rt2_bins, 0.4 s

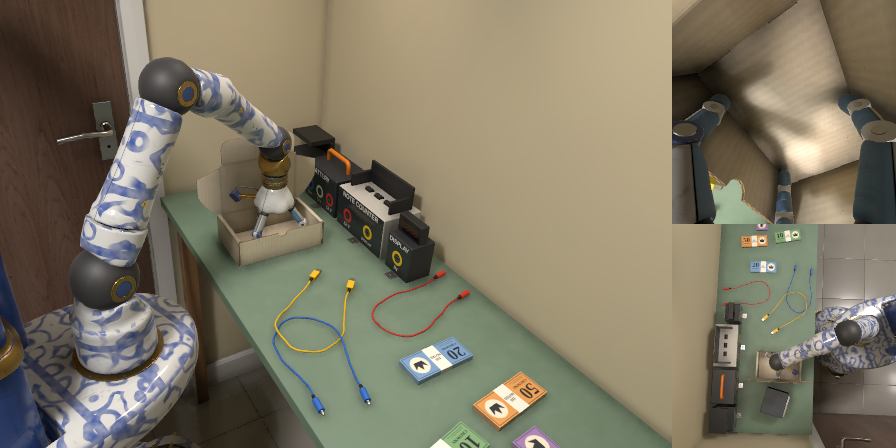R 500 14 20, -1 0 -100, 99 14 -1, 133, tips 0 -74 147, 64 37 147, -65 38 147. Base. Camera -314 -730 745, 70 49 -52, 60 -80 6

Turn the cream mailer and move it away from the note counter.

0 128 128 128 128 128 128 3 128 127 128 129 128 128 128 128 128 128 128 128
